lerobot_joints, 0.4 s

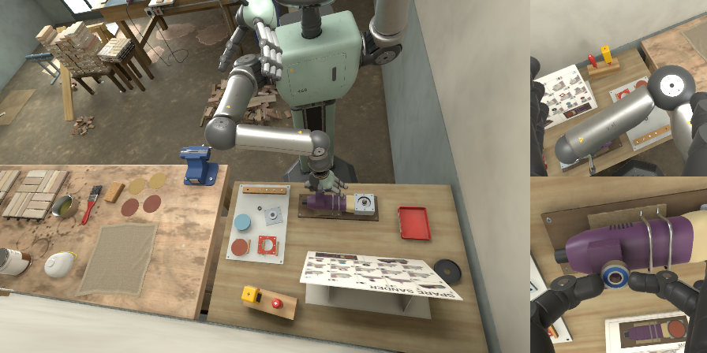R joints 104 18 -108 111 -71 7 106, 447 -35 130, 0 3 -100, 24 97 3, 19, tips 0 -21 129, 23 86 142, 0 15 131, -23 78 145. L joints 163 -1 -82 80 -78 25 -120, 388 -188 707, 69 -38 -61, -58 -80 -15, 126, tips 0 76 145, 23 -74 147, 0 -74 147, -23 -74 147. Torso joints 793. Base. Camera 901 -92 1087, -50 -15 -85, 5 98 -21
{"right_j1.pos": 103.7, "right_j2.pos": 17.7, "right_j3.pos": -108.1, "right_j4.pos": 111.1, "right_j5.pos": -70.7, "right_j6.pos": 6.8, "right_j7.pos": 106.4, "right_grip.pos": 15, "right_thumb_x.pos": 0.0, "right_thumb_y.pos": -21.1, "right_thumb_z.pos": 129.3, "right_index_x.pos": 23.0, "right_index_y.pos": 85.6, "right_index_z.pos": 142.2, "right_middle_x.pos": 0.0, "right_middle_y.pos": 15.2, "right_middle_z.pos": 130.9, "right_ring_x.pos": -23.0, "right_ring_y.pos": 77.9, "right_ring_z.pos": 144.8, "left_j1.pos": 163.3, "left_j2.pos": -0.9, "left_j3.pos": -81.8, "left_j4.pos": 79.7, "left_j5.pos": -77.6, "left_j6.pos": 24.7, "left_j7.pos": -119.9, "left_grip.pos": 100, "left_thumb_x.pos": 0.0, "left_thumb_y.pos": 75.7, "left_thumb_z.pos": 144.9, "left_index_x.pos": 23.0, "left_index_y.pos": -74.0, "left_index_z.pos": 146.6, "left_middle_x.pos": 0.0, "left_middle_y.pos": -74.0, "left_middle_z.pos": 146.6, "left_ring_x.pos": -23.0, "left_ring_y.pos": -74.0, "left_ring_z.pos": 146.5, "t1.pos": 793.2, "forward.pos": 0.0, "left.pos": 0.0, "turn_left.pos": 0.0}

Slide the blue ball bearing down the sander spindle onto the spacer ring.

{"right_j1.pos": 101.2, "right_j2.pos": 0.0, "right_j3.pos": -107.6, "right_j4.pos": 91.0, "right_j5.pos": -70.3, "right_j6.pos": 10.3, "right_j7.pos": 105.8, "right_grip.pos": 3, "right_thumb_x.pos": 0.0, "right_thumb_y.pos": -14.9, "right_thumb_z.pos": 126.3, "right_index_x.pos": 23.0, "right_index_y.pos": 88.8, "right_index_z.pos": 140.0, "right_middle_x.pos": 0.0, "right_middle_y.pos": 5.8, "right_middle_z.pos": 126.2, "right_ring_x.pos": -23.0, "right_ring_y.pos": 78.2, "right_ring_z.pos": 144.7, "left_j1.pos": 163.2, "left_j2.pos": -0.8, "left_j3.pos": -81.7, "left_j4.pos": 80.0, "left_j5.pos": -77.6, "left_j6.pos": 24.5, "left_j7.pos": -119.7, "left_grip.pos": 100, "left_thumb_x.pos": 0.0, "left_thumb_y.pos": 75.7, "left_thumb_z.pos": 144.9, "left_index_x.pos": 23.0, "left_index_y.pos": -74.0, "left_index_z.pos": 146.6, "left_middle_x.pos": 0.0, "left_middle_y.pos": -74.0, "left_middle_z.pos": 146.6, "left_ring_x.pos": -23.0, "left_ring_y.pos": -74.0, "left_ring_z.pos": 146.5, "t1.pos": 793.9, "forward.pos": -0.1, "left.pos": -0.1, "turn_left.pos": 0.0}
